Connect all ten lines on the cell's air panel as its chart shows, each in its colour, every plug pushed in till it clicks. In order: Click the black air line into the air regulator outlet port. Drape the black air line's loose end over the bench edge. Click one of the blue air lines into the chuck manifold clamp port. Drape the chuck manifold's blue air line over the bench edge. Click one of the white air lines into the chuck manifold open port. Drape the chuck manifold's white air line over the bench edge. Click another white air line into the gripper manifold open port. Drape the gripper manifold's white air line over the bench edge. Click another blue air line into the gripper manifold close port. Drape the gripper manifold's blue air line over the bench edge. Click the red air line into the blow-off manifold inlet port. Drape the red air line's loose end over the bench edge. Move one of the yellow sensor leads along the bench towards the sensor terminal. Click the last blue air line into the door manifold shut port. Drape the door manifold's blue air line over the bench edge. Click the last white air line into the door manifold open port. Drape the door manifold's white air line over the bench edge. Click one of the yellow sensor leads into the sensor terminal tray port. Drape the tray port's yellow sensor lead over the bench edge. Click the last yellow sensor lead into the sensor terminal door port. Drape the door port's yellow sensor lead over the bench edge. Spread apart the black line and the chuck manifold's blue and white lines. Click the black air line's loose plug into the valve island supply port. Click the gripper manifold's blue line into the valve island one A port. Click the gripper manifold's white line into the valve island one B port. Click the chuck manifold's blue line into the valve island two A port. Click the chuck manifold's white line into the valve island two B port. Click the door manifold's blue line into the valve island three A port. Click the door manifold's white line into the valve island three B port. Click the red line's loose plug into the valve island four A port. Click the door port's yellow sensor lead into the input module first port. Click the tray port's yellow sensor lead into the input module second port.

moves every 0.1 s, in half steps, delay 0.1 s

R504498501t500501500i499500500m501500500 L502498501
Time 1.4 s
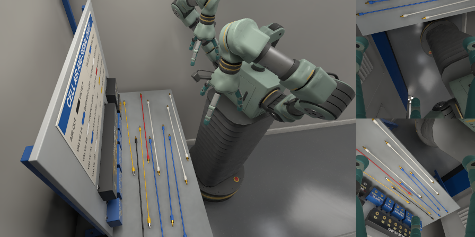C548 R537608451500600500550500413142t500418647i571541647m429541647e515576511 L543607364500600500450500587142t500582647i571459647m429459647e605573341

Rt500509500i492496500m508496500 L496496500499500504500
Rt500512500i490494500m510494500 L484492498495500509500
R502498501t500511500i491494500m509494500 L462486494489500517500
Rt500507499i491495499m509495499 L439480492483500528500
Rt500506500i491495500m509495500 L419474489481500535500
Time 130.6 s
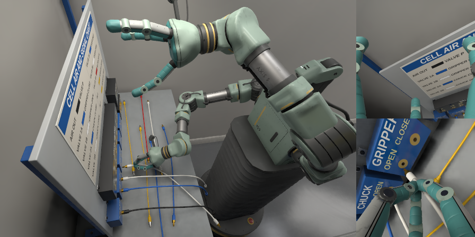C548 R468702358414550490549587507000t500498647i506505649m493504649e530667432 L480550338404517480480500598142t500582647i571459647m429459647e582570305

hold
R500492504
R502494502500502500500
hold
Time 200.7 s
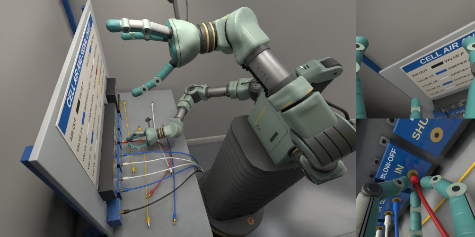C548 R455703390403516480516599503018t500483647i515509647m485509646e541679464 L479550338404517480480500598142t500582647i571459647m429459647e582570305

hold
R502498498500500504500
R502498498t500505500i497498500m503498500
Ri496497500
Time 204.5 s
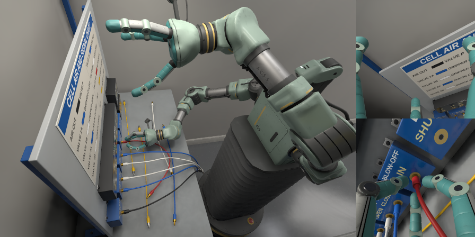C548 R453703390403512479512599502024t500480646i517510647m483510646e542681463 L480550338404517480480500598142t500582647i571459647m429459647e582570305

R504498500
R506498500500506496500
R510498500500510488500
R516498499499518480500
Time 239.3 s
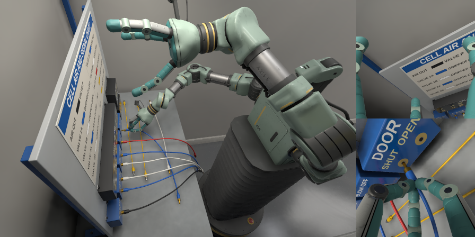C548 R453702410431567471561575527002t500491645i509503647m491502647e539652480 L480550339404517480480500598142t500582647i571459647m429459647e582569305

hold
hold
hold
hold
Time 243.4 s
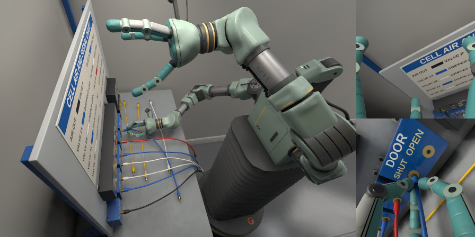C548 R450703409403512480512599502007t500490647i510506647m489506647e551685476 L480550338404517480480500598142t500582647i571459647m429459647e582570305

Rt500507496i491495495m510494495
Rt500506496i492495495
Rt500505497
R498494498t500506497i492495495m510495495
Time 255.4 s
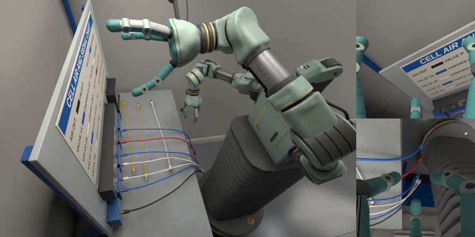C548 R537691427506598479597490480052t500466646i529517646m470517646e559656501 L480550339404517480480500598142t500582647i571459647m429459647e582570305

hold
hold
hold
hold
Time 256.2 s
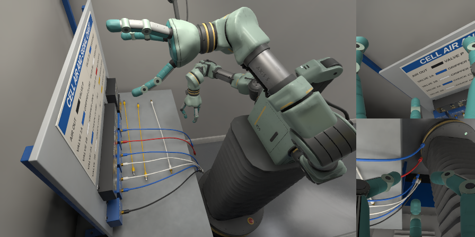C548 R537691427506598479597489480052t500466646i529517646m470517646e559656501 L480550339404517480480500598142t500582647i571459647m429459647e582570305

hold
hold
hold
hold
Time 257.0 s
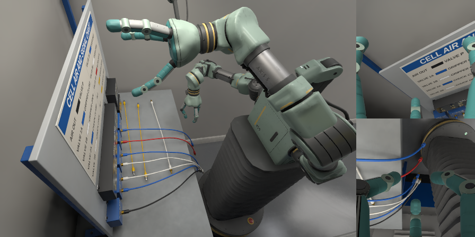C548 R537691427506598479597489480052t500466646i529517646m470517646e559656501 L480550339404517480480500598142t500582647i571459647m429459647e582570305

hold
R496498500502502502500t500508500i493496500m507496500
R488496504504506504500t500511500i490494500m510494500
R474496509508512508500t500512500i490494500m510494500
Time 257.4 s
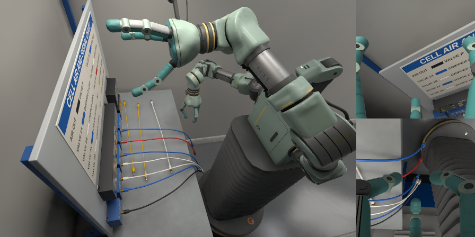C548 R536691428505598479597490479040t500473646i524514647m475514646e558656501 L480550339404517480480500598142t500582647i571459647m429459647e582570305

R459496515512518510500t500512500i490494500m510494500
R445496520517524515500t500504499i495497498m505497498
R433496526519530517500t500516493i480488489m520488489
R427496529521532521500t500501500i498498500m503498500
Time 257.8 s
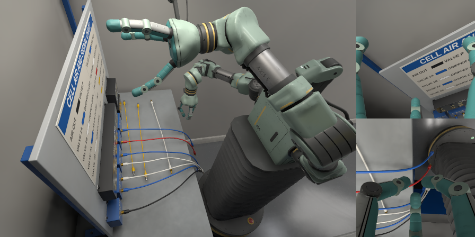C548 R527691431496599488594500466013t500485644i512507644m488507643e556654499 L480550339404517480480500598142t500582647i571459647m429459647e582570305

R425496531523534521500t500512494i486492492m514492492
R427498533525534521500t500495504i506504505m494504505
R427498535525534519500t500505498i494497497m506497497
R429500538527532517500t500509496i488494493m511494493
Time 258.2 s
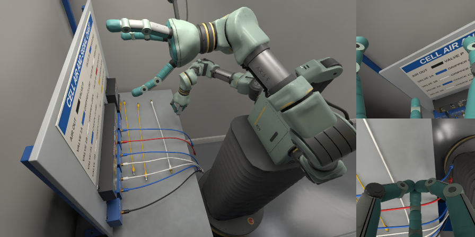C548 R513691438483599504584516449004t500489644i508504643m492505643e552651496 L480550339404517480480500598142t500582647i571459647m429459647e582570305

R431502540527532517500t500495502i505503503m495503503
R433502540527532517500
R434504542527532517500
R434506544527532517500t500498501e473504467
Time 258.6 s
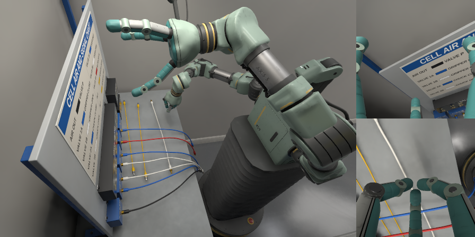C548 R500692446477594523571533437012t500485646i512507646m488507646e548649492 L479550338404517480480500598142t500582647i571459647m429459647e582570305

R436512546527532517500e473506465
R438518546527532519500e477506469
R440524548525532521500
R442530552525532523500
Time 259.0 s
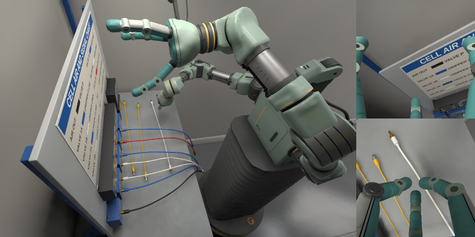C548 R488695455474587543554550432014t500485646i513507646m487507646e544650487 L480550339404517480480500598142t500582647i571459647m429459647e582569305

R446536552523530521500
R452540550523526519500
R458542547519524517500
R469540541515518515500
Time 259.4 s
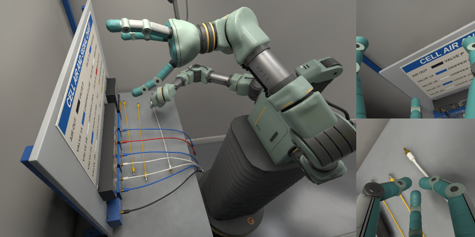C548 R479702464474577559535564432014t500485646i513507646m487507646e542655482 L479550339404518480480500598142t500582647i571459647m429459647e582569305

R479534533512514512500
R489526522
R496516514504504504500
hold
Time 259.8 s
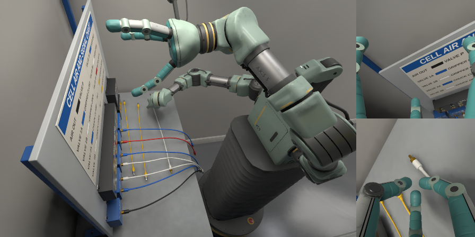C548 R476707469474572564528569433014t500485646i513507646m487507646e542660480 L480550339404517480480500598142t500582647i571459647m429459647e582569305

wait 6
R504494498
hold
hold
hold
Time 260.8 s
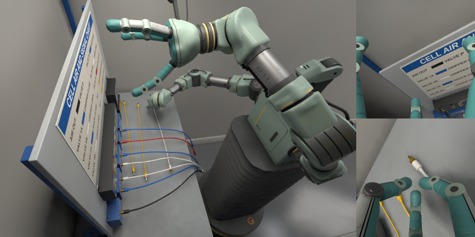C548 R476708470474572564527569433014t500485646i513507646m487507646e542660481 L480550339404517480480500598142t500582647i571459647m429459647e582569305

R502502506500502500500
R502510514500506502500
R501524526500510502500
R501532534502512502500
R501538536502510500500
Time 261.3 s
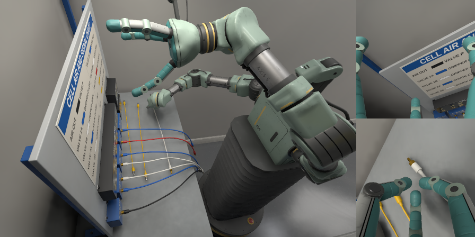C548 R475710473476572565524569432014t500485646i513507646m487507646e543662481 L480550338404517480480500598142t500582647i571459647m429459647e582569305

R499536528502508500500
R501528516
R502518506
R504508500
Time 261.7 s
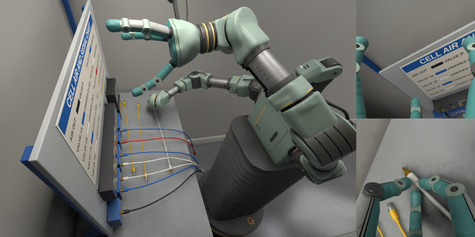C548 R475717478479571567521570432014t500485646i513507646m487507646e543664480 L479550339404518480480500598142t500582647i571459647m429459647e582569305

Ri501501501m499501501
Ri501502501
Ri501503501m499503501
Ri502504501
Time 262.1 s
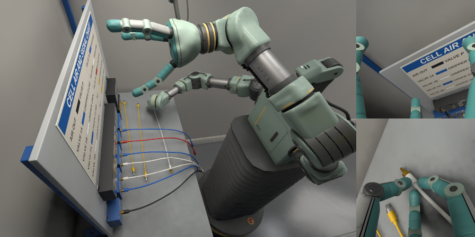C548 R475717478479571567521570432012t500485646i512505646m487505646e543664480 L480550338404517480480500598142t500582647i571459647m429459647e582569305

Rt500504500i498501501m502501501
R504504500i497500501m503500501
R504506500t500505500m503500501
R504508498t500499500m504500501
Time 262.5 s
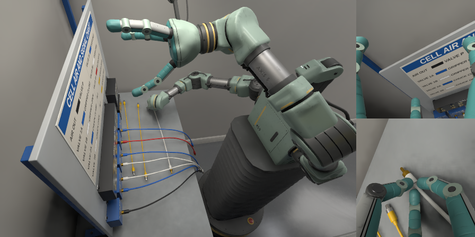C548 R475718478479571567521570432007t500487647i511504646m490504646e543664480 L480550338404517480480500598142t500582647i571459647m429459647e582570305

R502510498i501502501m504500501
R502512500t500507497i492498497m507498497
R504514502498502500500
hold
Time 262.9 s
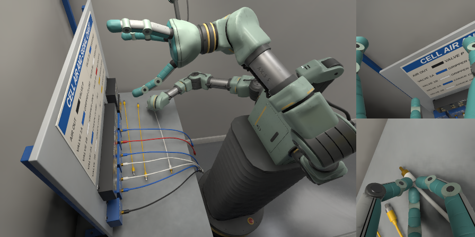C548 R475718478479571567521571432006t500486647i511502646m492502646e543665480 L480550338404517480480500598142t500582647i571459647m429459647e582570305

Rm506499497
R504512500498500498500
hold
hold
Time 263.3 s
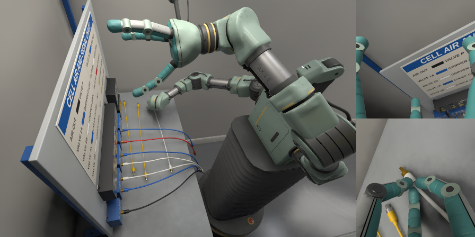C548 R475718478479571567520571432006t500486647i511502646m491502646e543665480 L480550338404517480480500598142t500582647i571459647m429459647e582570305

hold
R504508502
R504500502
R504488502
R504472500
R504456496500496500500
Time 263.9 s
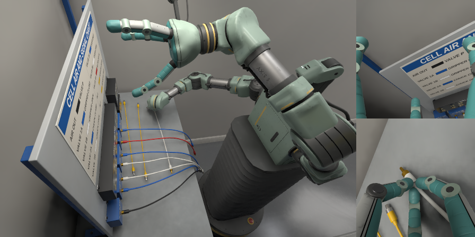C548 R475717478479571567521570432005t500489646i510504646m491503646e543664480 L479550338404518480480500598142t500582647i571459647m429459647e582570305

R504442488500490500500t500505498i492498496
R503440478500482502500
R501442470502474502500
R497448460502466502500
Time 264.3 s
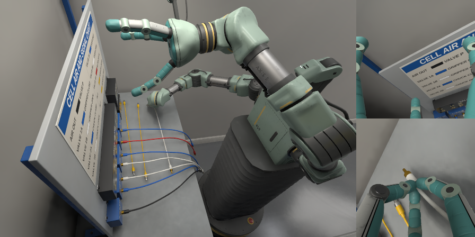C548 R475709476475571565525570433002t500493645i510504646m491503646e544660483 L480550338404517480480500598142t500582647i571459647m429459647e582569305

R496452456504460502500
R496456452502458502500
R498458450502456502500
R496462446502456504500
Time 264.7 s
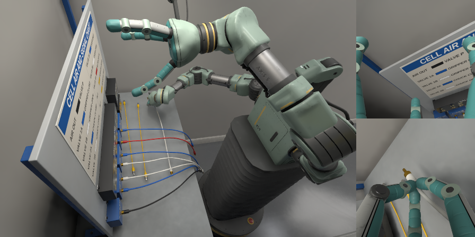C548 R473701468459570558539571442002t500493645i510504646m491503646e545658486 L479550339404518480480500598142t500582647i571459647m429459647e582569305

R496468444504456504500
R494478436504454502500m507498496
R494484432504454502500
R493490428502454502500
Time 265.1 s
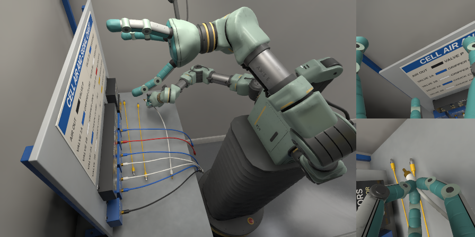C548 R471697458444568547552573456002t500493645i510504646m491504646e546658487 L480550339404517480480500598142t500582647i571459647m429459647e582569305

R493494428502454502500
R493496428502454502500
R493496428502454502500
R490498434502454502500
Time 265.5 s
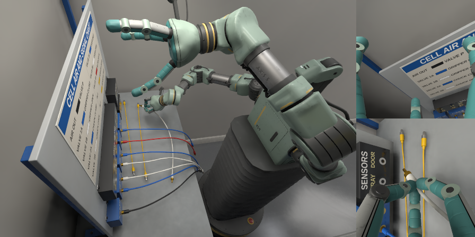C548 R469696445432567530561574473002t500493645i510504646m491504646e546658487 L479550338404517480480500598142t500582647i571459647m429459647e582570305

R486500437502454502500
R484502445500454500500
R482504451500454500500
R480506455500456500500
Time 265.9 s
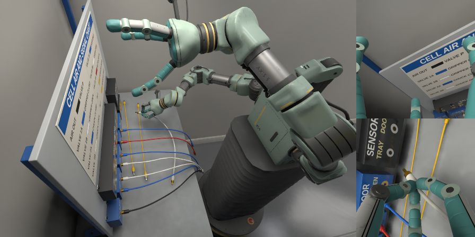C548 R466697434426567511566575491002t500493645i510504646m491504646e547659488 L480550338404517480480500598142t500582647i571459647m429459647e582569305

R477508459500458500500
R473508465500462500500
R471508471498468500500
R469510477498476502500
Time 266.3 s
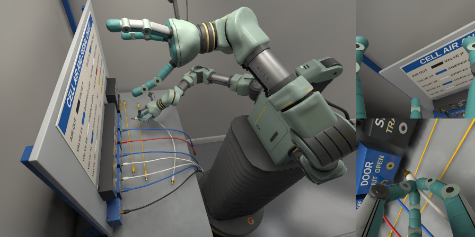C548 R462699427426567493567574507002t500493645i510504646m491504646e547659488 L480550339404517480480500598142t500582647i571459647m429459647e582569305

R473510485500484502500
R478508491500490502500
R486504496500494500500
hold
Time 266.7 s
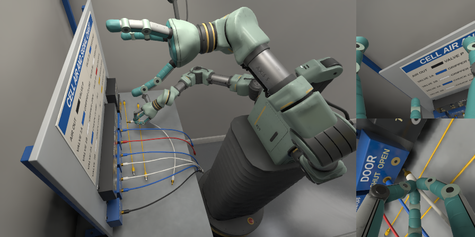C548 R456701424427566486565575514002t500493645i510504646m491504646e546660486 L479550339404518480480500598142t500582647i571459647m429459647e582569305

hold
R502496498
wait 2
R498498498500500502500
R494498496500500504500
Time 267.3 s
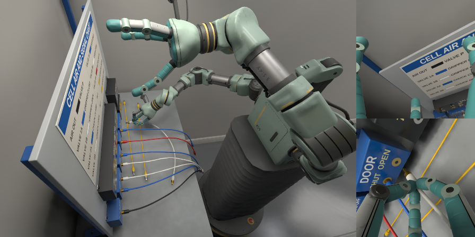C548 R456701424427567485565575514002t500493645i510504646m491504646e545660486 L480550339404517480480500598142t500582647i571459647m429459647e582569305

R488500494500502508500
R484498491498502510500
R484498489498502510500
R486498492498502508500
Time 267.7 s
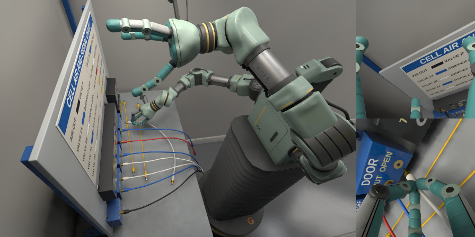C548 R453702423424563485562577513002t500493645i510504646m491504646e545661484 L480550339404517480480500598142t500582647i571459647m429459647e582569305

hold
hold
R502496498500500502500
hold
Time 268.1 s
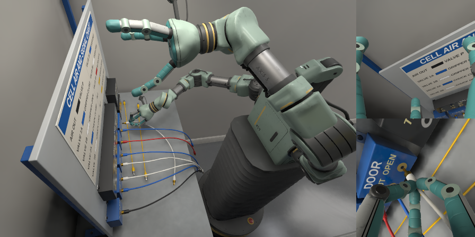C548 R451702423422561485560579512002t500493645i510504646m491504646e545662483 L479550338404518480480500598142t500582647i571459647m429459647e582569305

hold
hold
hold
R502496500
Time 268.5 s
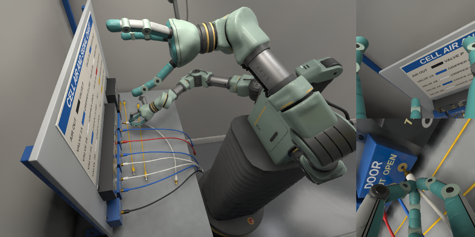C548 R451702423422561485560579512002t500493645i510504646m491504646e545663483 L480550339404517480480500598142t500582647i571459647m429459647e582569305

R502494500
R498494500
R494494498
R492496496
R492496496
R494496496
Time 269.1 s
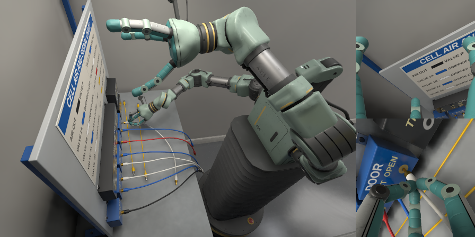C548 R450701423422561485560579512002t500493645i509504646m491504646e544662483 L480550339404517480480500598142t500582647i571459647m429459647e582569305

hold
hold
hold
hold
